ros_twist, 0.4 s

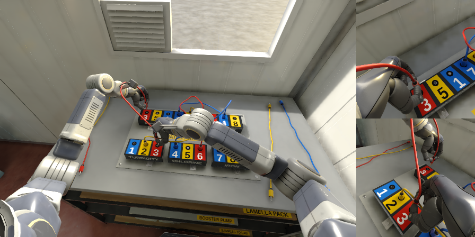R 458 124 884, -16 39 -91, 88 47 5, 2, tips 19 34 107, 18 57 109, 6 45 62, -10 43 56, -22 42 51. L 641 204 889, -2 -35 -93, -98 18 -4, 2, tips 19 -34 107, 18 -57 109, 7 -45 63, -10 -42 56, -22 -42 51. Base. Camera 114 8 1387, 68 6 -73, 9 -100 0

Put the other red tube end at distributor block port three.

right_twist: {linear: {x: 0.002, y: -0.001, z: -0.018}, angular: {x: 0.00, y: 0.00, z: 0.00}}
right_gripper: {position: 0.000}
right_thumb: {thumb_x: 0.000, thumb_y: 0.000, thumb_z: 0.000}
right_index: {index_x: 0.000, index_y: 0.000, index_z: 0.000}
right_middle: {middle_x: 0.000, middle_y: 0.000, middle_z: 0.000}
right_ring: {ring_x: 0.000, ring_y: 0.000, ring_z: 0.000}
right_little: {little_x: 0.000, little_y: 0.000, little_z: 0.000}
left_twist: {linear: {x: 0.001, y: 0.001, z: -0.023}, angular: {x: 0.00, y: 0.00, z: 0.00}}
left_gripper: {position: 0.000}
left_thumb: {thumb_x: 0.000, thumb_y: 0.000, thumb_z: 0.000}
left_index: {index_x: 0.000, index_y: 0.000, index_z: 0.000}
left_middle: {middle_x: 0.000, middle_y: 0.000, middle_z: 0.000}
left_ring: {ring_x: 0.000, ring_y: 0.000, ring_z: 0.000}
left_little: {little_x: 0.000, little_y: 0.000, little_z: 0.000}
cmd_vel: {linear: {x: 0.000, y: 0.000}, angular: {z: 0.000}}
